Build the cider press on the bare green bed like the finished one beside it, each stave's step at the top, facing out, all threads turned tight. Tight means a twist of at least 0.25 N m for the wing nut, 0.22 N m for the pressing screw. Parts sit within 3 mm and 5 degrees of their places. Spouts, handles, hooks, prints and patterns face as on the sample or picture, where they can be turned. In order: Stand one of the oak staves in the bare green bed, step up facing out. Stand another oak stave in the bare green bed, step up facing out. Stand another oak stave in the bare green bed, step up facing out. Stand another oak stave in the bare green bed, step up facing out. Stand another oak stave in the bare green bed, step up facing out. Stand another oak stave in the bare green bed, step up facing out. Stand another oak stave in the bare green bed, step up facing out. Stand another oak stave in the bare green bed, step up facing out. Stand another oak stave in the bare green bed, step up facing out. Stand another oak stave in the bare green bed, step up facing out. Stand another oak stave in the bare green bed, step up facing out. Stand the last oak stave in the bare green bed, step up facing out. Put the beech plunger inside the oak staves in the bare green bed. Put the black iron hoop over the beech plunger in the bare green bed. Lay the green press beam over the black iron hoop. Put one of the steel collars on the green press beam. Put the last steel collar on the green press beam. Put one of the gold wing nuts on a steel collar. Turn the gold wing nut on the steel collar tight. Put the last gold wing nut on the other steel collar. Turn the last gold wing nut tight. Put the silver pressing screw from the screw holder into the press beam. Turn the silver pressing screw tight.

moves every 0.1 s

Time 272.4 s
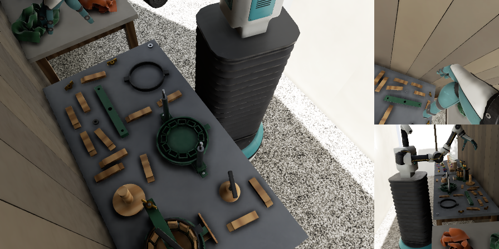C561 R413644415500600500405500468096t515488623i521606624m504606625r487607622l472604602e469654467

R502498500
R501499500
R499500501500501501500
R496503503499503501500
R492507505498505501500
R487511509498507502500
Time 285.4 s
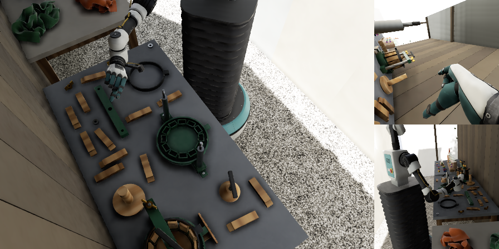C561 R428724405475534409544421458072t515488623i515605624m506544575r490540566l478539560e449720536

R492503505501499499500t500505502i500490502
R478511511505498497500t500512502i500483502
R467519517510497494500t500511501i500484501
R461525523514496492500t500512500i500489500
R461528526517496492500t500509500i500489500
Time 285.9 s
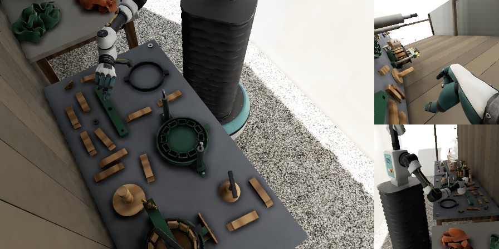C561 R417731411481546413541423451050t515501625i515587625m506544575r490540566l478539560e440714539

R463528529519496493500t500511500i500488500
R467526529520497493500t500511500i500489500
R471523529520497494500t500510500i500495500
R473522529521498494500t500510500i500496500
R474520530521498495500t500500499i500495499
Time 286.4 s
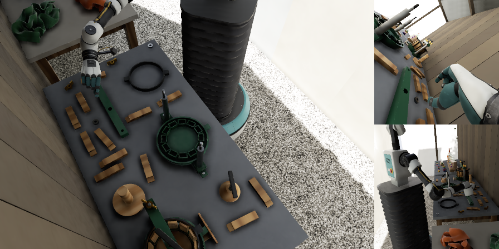C561 R400747427493575434535440428026t515517625i515574626m506544575r490540566l478539560e432706542

R475518531521499496500t501512498i502483497m500500498r500500498l501501498
R477515531521499497500t500502500i500497500m500500499r500499500l501500500
R478513531521499497500t501515498i501489498m500500498r500500499l500500499
R479512531521499498500t499498500i498509501m500500501r500500501l500500501
R479511532521499498500t499498501i499507501
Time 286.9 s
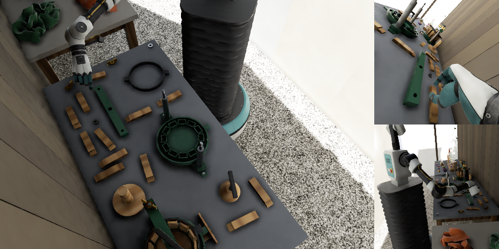C561 R388756444499593464535467412015t516525623i516566625m506544573r490540566l479539559e427701542

R479509533522500499500t499494501
R480506533521500499500
R482505533519500500500i500501500
R484503530517500500500
R487502524512500500500
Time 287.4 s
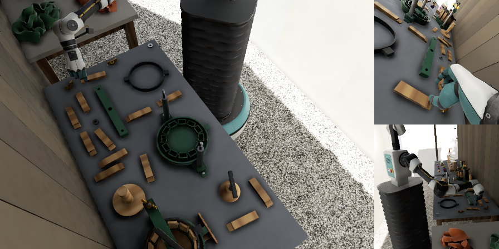C561 R379759460500600495534495406022t515521624i515572625m506544574r490540566l479539560e424697539

R491502517508500500500
R496502510
R499502505
hold
R501500501501500500500
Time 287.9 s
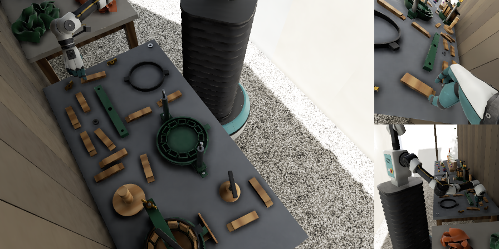C561 R377761464500600499534499406022t515521624i515572625m506544574r490540566l479539560e424697538

hold
hold
hold
R501503501
R501509501
R501514501500500501500
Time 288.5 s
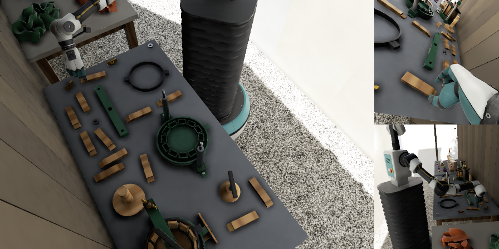C561 R376763464501600500534500406022t515521624i515572625m506544574r490540566l479539560e424698537

R500514501
R500513501
R501511500
R502506500
hold
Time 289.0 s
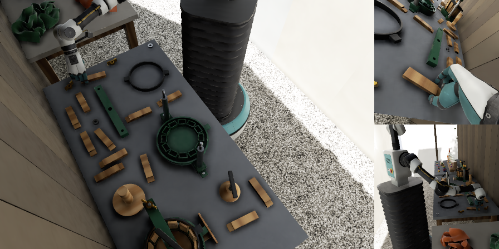C561 R376770464500600500534500406022t515521624i515572625m506544574r490540566l479539560e426700533

hold
Rt500505500i500495500
hold
Ri500495500
Rt500504500i500495500
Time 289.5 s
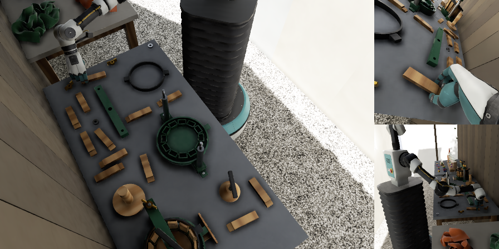C561 R376770464500600500534500406015t515526624i515567626m506544574r490540566l479539560e426700533

Rt500504500i500495500
Rt500501500i500498500
R501497501i500498499m500500499r500500499l500500499
R502492501501500497500m500500498
R503485501502500494500r500500498l500500498
R505476501503500489500i500499500
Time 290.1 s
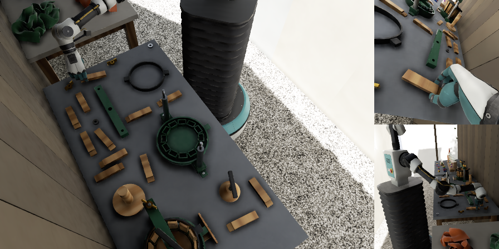C561 R377767464503600502534500406015t515525625i515566625m506544573r490540565l478539559e425699532

R509471503505500486500
R513469505506500484500
R518470506506500483500t500503499i500497499m500500499
R521474508506500483500
R523478509506500483500
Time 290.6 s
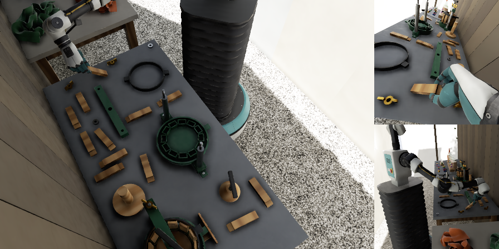C561 R385754467531594511534500406014t515526624i515566625m506544572r490540564l478539558e422694530

R521484508505500486500i500498500
R517489506504500490500
R511494504
R505497502501500498500
hold
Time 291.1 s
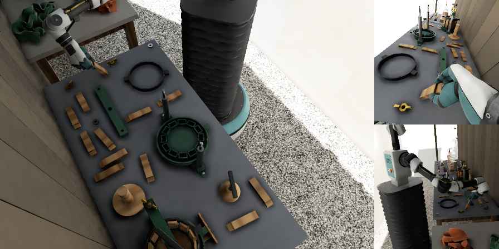C561 R390750469542589516534500406014t515526624i515566626m506544571r490540564l478539558e421693531

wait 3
R502498501
hold
R502499501
R502499501
hold
R502498501
hold
Rt501506499i501494498
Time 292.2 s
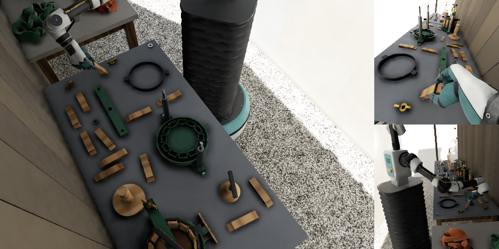C561 R390750469542589516534500406014t515526624i515566626m506544571r490540564l478539558e421693531

Rt501511498i502489497m500500498r500501498l501501498
R502494501t501514497i502487496m500500497r500500497
R501486500m500500497r500500497l501501498
R499477500499497503500m500500497r500500497l500500498
R496469499497493506500m500500497r500500497l500500498
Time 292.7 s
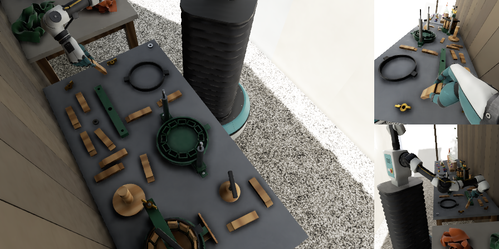C561 R390747469541590516535500406012t515527624i516565625m506544568r490540561l479540555e420692533

R494467498495489509500m500500497l500500498
R491471497494487510500m500500497r500501497l500501498
R491478497493486510500
R491483497493485510500m500501498l500501498
R490486498493485510500
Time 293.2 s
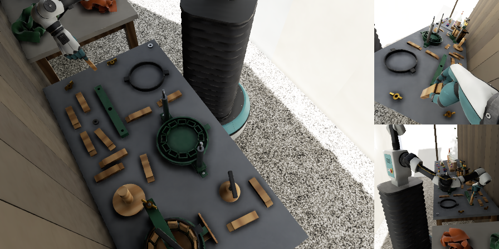C561 R384735468521597513557498418013t515527624i516565625m506545564r490541557l478542552e418688532

R490487498492485510500m500501499r499501499
R490488499492486510500
R489489498491487509500
R489489498493489507500
R490490498495492505500
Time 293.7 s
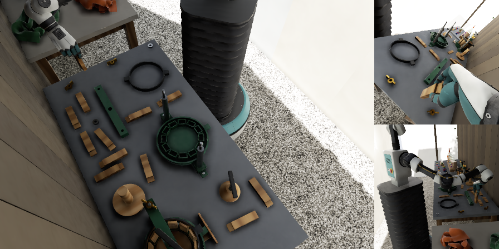C561 R378730466506600503573498432013t515527624i516565625m506545563r490542556l478542551e417685529

R493491499497495503500
R497494500
hold
hold
hold
B500500502
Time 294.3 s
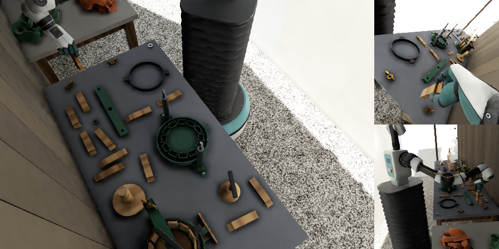C561 R376729466504600501575498434013t515527624i516565625m506545563r490542556l478542551e417684526

B498499508
B495499518
R502498501 B493498528
B491497538
B489496546
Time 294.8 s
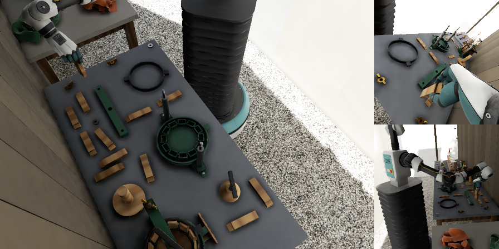C561 R381729457504600501580498440013t515527624i516565625m506545563r490542556l478542551e417684520

B486496554
B484495562
B483494569
B482493575
B481493579
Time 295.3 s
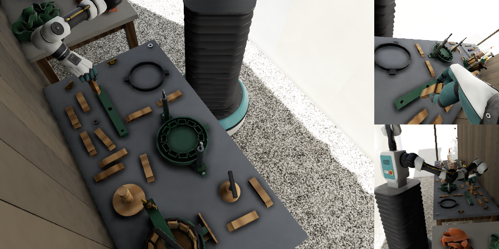C561 R402729430503600502592498462013t515527624i516565625m506545563r490542556l478542551e421684502

B480493583
B479493585
B479492585
B478492587
B479492585
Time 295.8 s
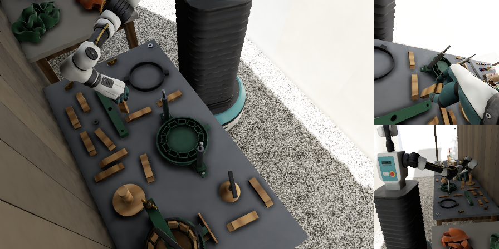C561 R436729406503600503600498491013t515527624i516565625m506545563r490542556l478542551e432684480

B480493583
B480493581
B481494577
B483494571
B485494564
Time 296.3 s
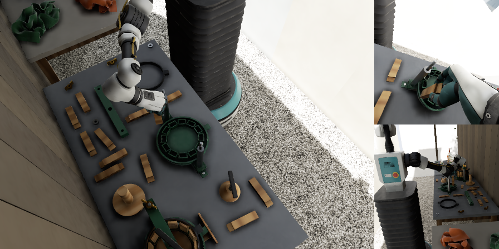C561 R471729394502600504598498519013t515527624i516565625m506545563r490542556l478542551e448684464

B486495557
B487496550
Rt502513497i501488497r500501499 B490497541
B492498532
B495499522
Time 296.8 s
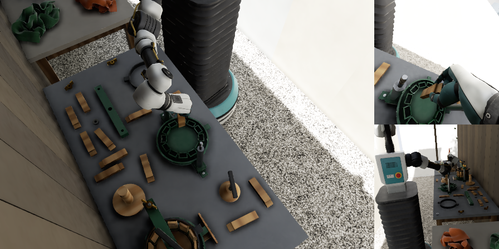C561 R492729391501600504594498533013t515528624i515566625m506545563r490543556l478542551e459684457

B497499512
hold
hold
hold
hold
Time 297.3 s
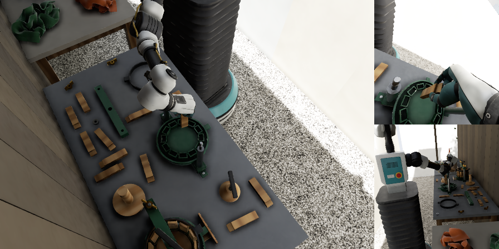C561 R494729391501600504594498535013t516528624i515566625m506545563r490543556l478542551e461684456

R495496506500499500500
R488494510500497500500
R477493515499493499500
R472493518499490499500
R473501517499489499500
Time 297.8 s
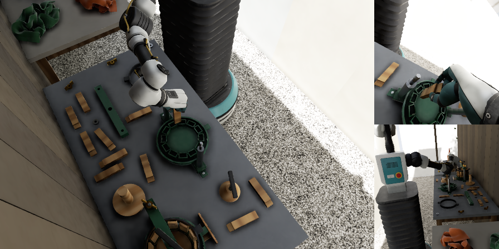C561 R485727396501600503590497544013t516528624i515566625m506545563r490543556l478542551e452682458

R481508512500490499500
R491512506
R498510502
R501507501500499500500
R502504501t500512497
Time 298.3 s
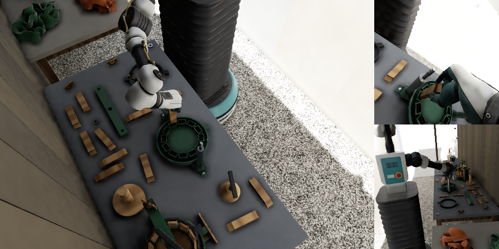C561 R482732397502600503587496550013t516528624i515566625m506545563r490543556l478542551e451682459

R501501501
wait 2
R500498502
hold
R500499502
R499502502499498501500
R499505503499497501500
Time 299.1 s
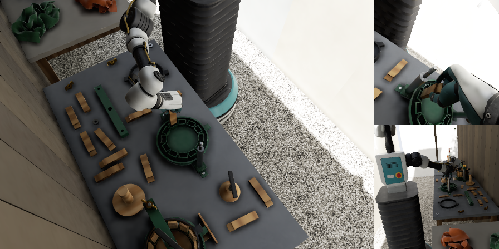C561 R482734397502600503586497551013t515528624i515566625m506545563r490543556l478542551e452683459

R500506503499497501500
R500505502
R500504502
R500505502
R500508502
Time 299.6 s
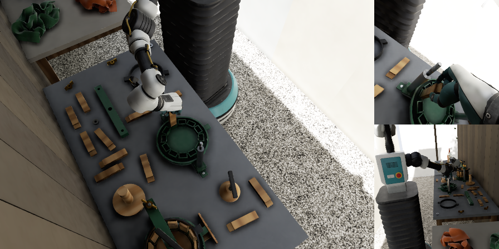C561 R481737397501600502585498553013t515528624i515566625m506545563r490543556l478542551e454685459

R500509502
R500509502
R500506502
R501503502
R501499502
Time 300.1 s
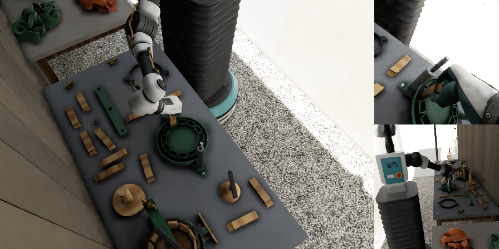C561 R481742397501600502585498553013t515528624i515566625m506545563r490543556l478542551e456686459

hold
hold
Rt500509498i502490498
Rt500503499i501497499
Rt500499500i500501500
Rt500497500i499503500
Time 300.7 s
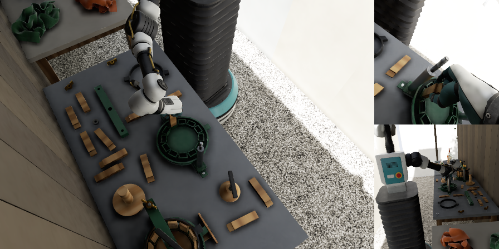C561 R481742397501600502585498553015t515526624i515567626m506545563r490543556l478542551e456686459

Rt500496500i499504500
Ri500503500
Rm500499503r500499502l500499501
Rm500499507r500498506l500500503
R500497502m500498508r500498506l500499503
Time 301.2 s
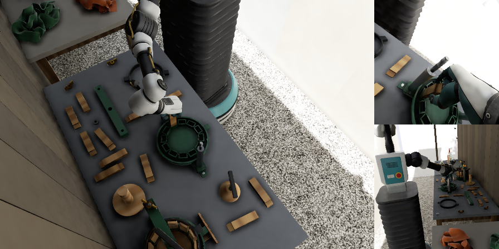C561 R481742397501600502585498553019t515523624i515571626m506544566r490541558l478541552e456686459

R500490503m500499507r500499503l501498506
R499481504m500500502r500500504
R499471504m500500502r500500504l500500503
R499466503500502500500t500498500i500502500m500500502l500500502
R502470499499509499500r500500502
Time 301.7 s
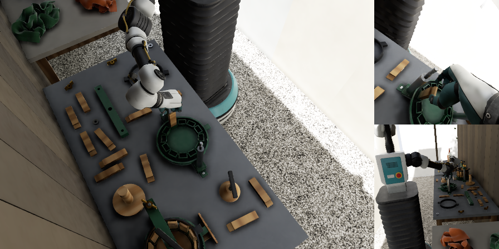C561 R481733398501600502585498553019t515523624i515571626m507543573r490540565l478540558e451682459

R504477494498515499500
R507486490498519499500
R508492487498520499500
R510496486498521499500
R509497486497519500500
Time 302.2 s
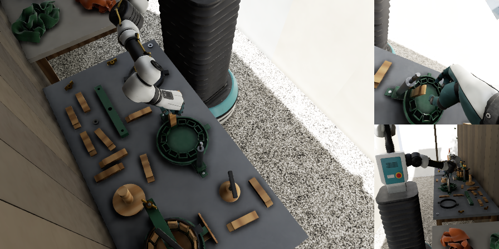C561 R485727391502600498598498522022t514521624i515573626m507543574r490540566l478539559e444677461

R509498487498514500500
R508499488498509500500
R506499493
hold
hold
R500498502500500500500
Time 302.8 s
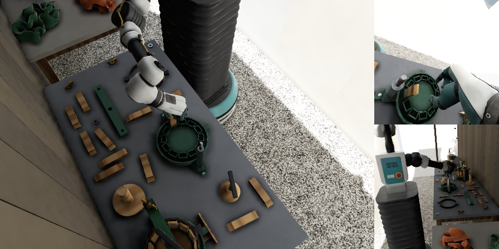C561 R487727387502600496599499511022t514521624i515573626m507543574r490540566l478539559e445679461

hold
hold
B500500496
B500500484
B501501467
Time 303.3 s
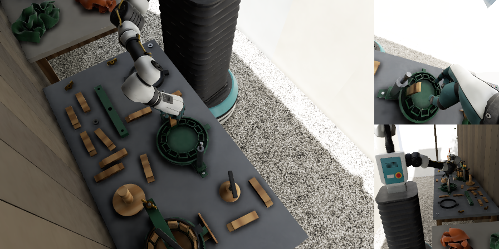C561 R482727388501600497600499509022t514521624i515573626m507543574r490540566l478539559e444679462

B501502451
B501502438
B501502430
B502501429
B502501432
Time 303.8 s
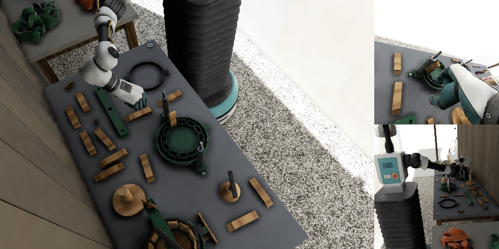C561 R446727400501600496599499486022t514521624i515573626m507543574r490540566l478539559e426679480

B501501440
B501502451
B500501468
hold
hold
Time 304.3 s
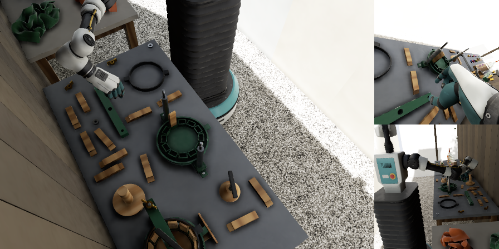C561 R427726411500600496596498474022t514521624i515573626m507543574r490540566l478539559e416679494

hold
hold
hold
hold
hold
R509502503500502501500
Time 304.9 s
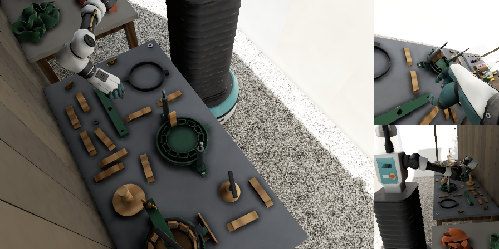C561 R427727410500600496597499474022t514521624i515573626m507543574r490540566l478539559e416679494

R517506504501504501500
R527512506503509502500
R532515507504514503500
R535518509504518503500
R533519511504520503500
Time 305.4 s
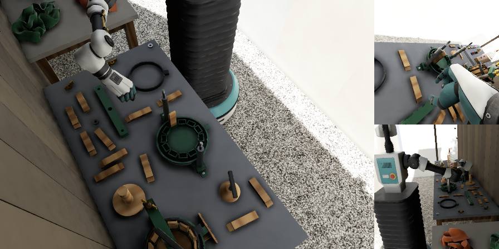C561 R439733413496600501591504458022t514521624i515573626m507543574r490540566l478539559e414682499

R531521513503520502500
R531522515503521501500
R531524518502521500500
R533526520500520499500
R535528524498519499500
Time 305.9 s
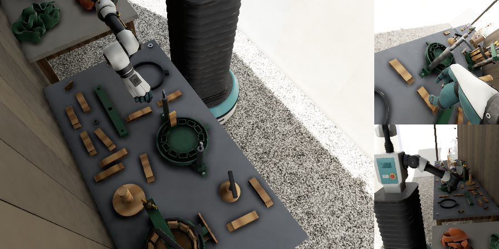C561 R454745420496600507571508430022t514521624i515573626m507543574r490540566l478539559e413690509

R536528526496518498500
R534527525496516498500
R529523520495512498500
R520519513496507499500
R512515507
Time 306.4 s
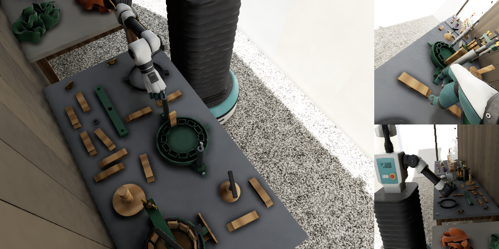C561 R468757431500600501553500416022t514521624i515573626m507543574r490540566l478539559e423708524

R506510502499501501500
R503506501
hold
hold
hold
hold
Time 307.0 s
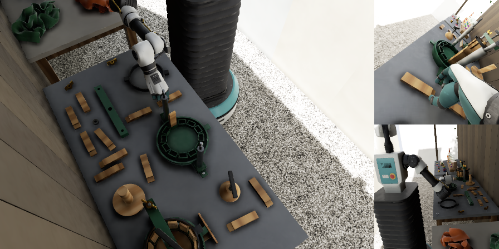C561 R470761431500600500553500415022t514521624i515573626m507543574r490540566l478539559e427712526

hold
R501499499
hold
R501499499
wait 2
R501504501
